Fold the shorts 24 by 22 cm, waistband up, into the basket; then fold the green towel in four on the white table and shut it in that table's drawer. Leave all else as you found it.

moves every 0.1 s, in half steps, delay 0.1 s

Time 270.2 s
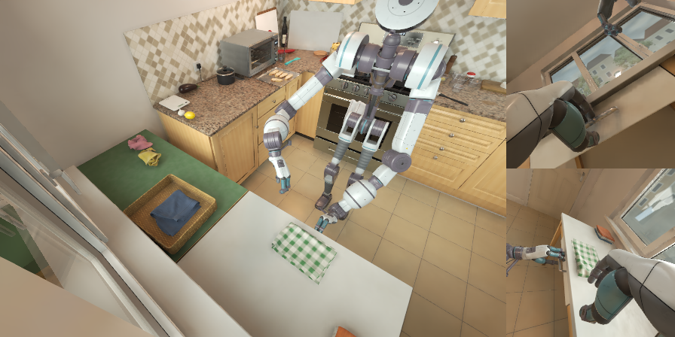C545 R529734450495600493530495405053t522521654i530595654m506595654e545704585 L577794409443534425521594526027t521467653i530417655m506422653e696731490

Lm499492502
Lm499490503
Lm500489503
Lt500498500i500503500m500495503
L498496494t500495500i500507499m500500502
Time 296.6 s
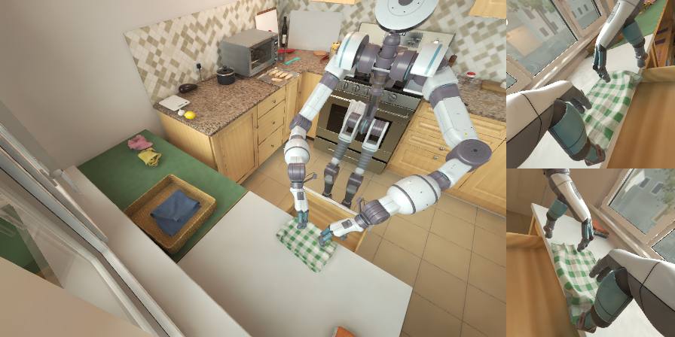C545 R552759416498599485501485401090t521503654i530613655m505613655e568716562 L589762385486599493596515524090t521497653i530387655m506387654e720669430

R499508518480512500500 L518508504498490520500
R500508516482512499500 L517508502496490518500
R500510513482512499500 L514510502495488519500
R499510508480512500500 L510508503495488519500
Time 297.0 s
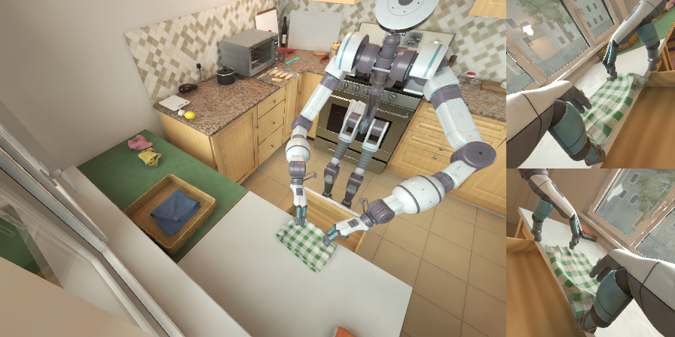C545 R552761420497596471493471405090t521503654i530613655m505613655e573723573 L592763386473596489591529531091t521497653i530387655m506386654e730676434

R501512507481510502500 L507512502494490518500
R502512503482510504500 L503510500492490516500
R503514500484510505500 L501516502492490516500
R504520502485510504500 L501520502492490516500
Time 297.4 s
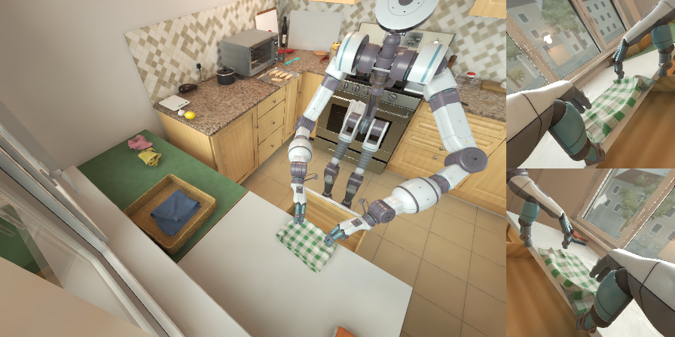C545 R552762421493591458486458411090t521503654i530613655m505613655e580729579 L593765387462591483583542536091t521497653i530387655m506386654e736691443

R504520499484508505500 L501522502491490515500
R503520498484508505500 L498522504491490515500
R505522496484510505500 L495524504490490516500
R505524496482510504500 L495526504490490516500
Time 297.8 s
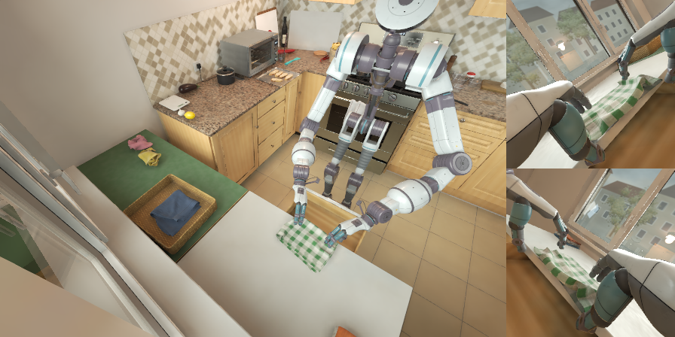C545 R552766420488585449481447417090t521503654i530613655m505613655e589733581 L592768387453585476575553539091t521497653i530387655m506386654e737707456

R508526494482510504500 L494528505492490516500
R505524491485510504500 L492528506493490513500
R505516493491506505500 L494518505495492509500
L497508502
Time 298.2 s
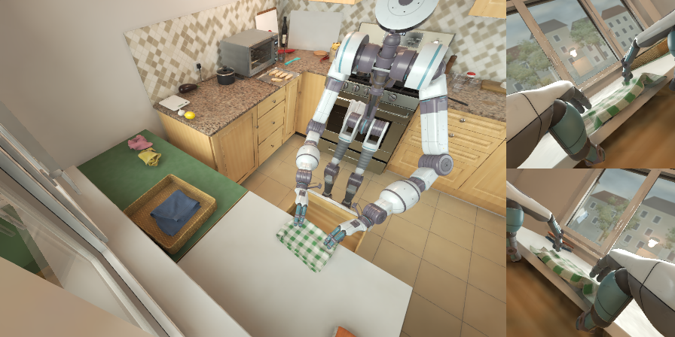C545 R553770418482578440477437426090t521503654i530613655m505613655e600737580 L591773388446578468566563541091t521497653i530387655m506386654e732720471

hold
hold
R500504500
hold
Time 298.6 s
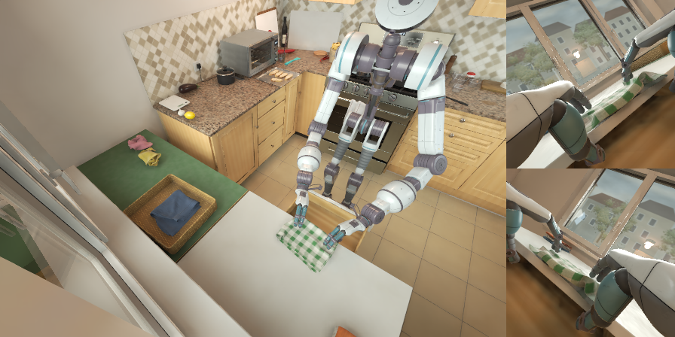C545 R553771418480576439477436427090t521503654i530613655m505613655e602737580 L590774388445577466564564541091t521497653i530387655m506386654e731723474

hold
L502498499
hold
hold
hold
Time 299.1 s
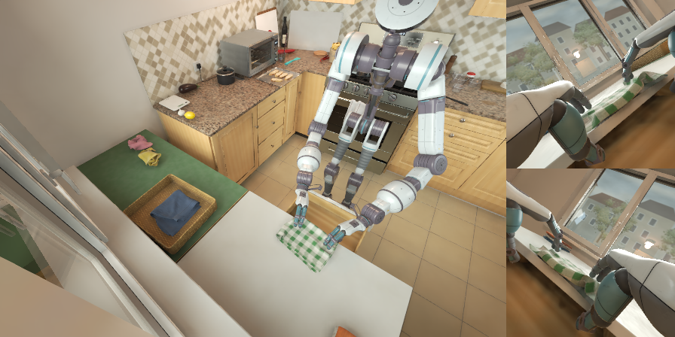C545 R553771418480577439477436427090t521503654i530613655m505613655e602737579 L591774388446577466564564541091t521497653i530387655m506386654e731723474

R500508500 L500508500
R500518500 L500516500
R500522500 L498518501
R500518500 L497514500
R500516500 L500514500
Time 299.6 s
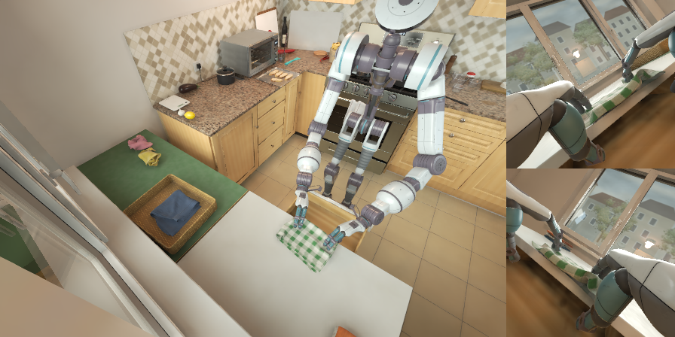C545 R553774418480577439477436427090t521503654i530613655m505613655e601737579 L591776388446577466564564541091t521497653i530387655m506386654e730723475

R500516500 L501516502
R500514500 L500514500
R500510500 L500510500
R500506500 L500506500
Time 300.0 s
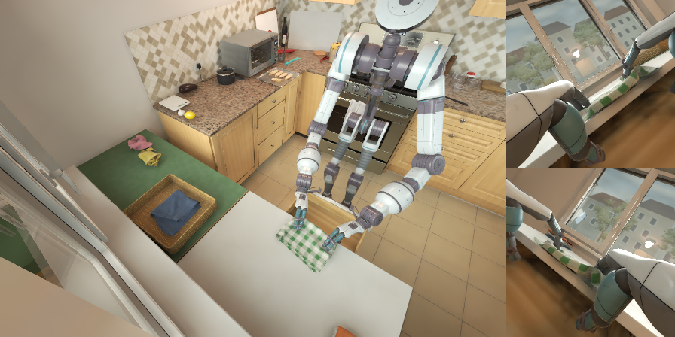C545 R553777418480576439477436427090t521503654i530613655m505614655e601737579 L591779388446576466564564541091t521497653i530387655m506386654e729724475

hold
R500504500
R500504500502500499500 Lm500501500
Rm501499500 Lm500502500
R502502503i499498500 L502502506i500501500
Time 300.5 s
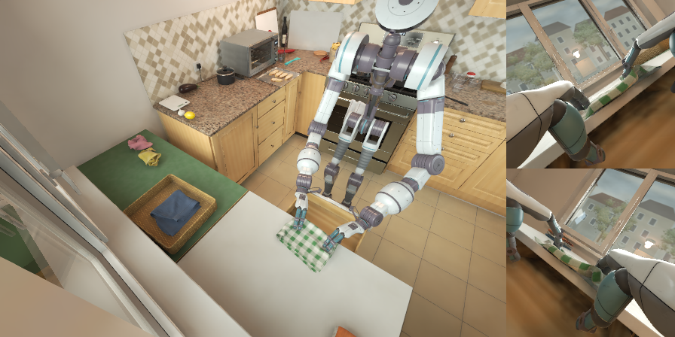C545 R553778418480576438477435427092t521503654i530615655m505615654e601737579 L591780388445576465564565541092t521498653i530386654m506385654e729724475

R505502506m501498500 L506502511
R507502509 L510502513
R509502511i500497500 L513502513
R507504509 L511502514m501503500
